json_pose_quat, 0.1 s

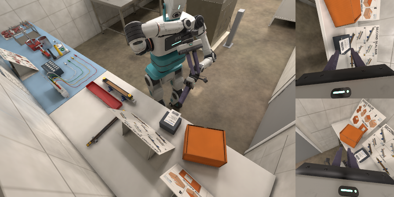R 421 -76 376, 68 -13 -72, -26 -96 -7, 20. L 419 -153 135, 35 -79 -50, 21 -46 87, 50. Base. Camera 836 -564 975, -55 22 -81, 50 86 -11
{"right": {"position": [0.421, -0.076, 0.376], "rotation": [0.017, 0.917, -0.133, 0.376], "gripper": 0.020}, "left": {"position": [0.419, -0.153, 0.135], "rotation": [0.489, 0.847, 0.183, 0.104], "gripper": 0.050}, "base": [0.000, 0.000, 0.000]}

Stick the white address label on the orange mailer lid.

{"left": {"position": [0.423, -0.161, 0.129], "rotation": [0.489, 0.847, 0.182, 0.104]}}
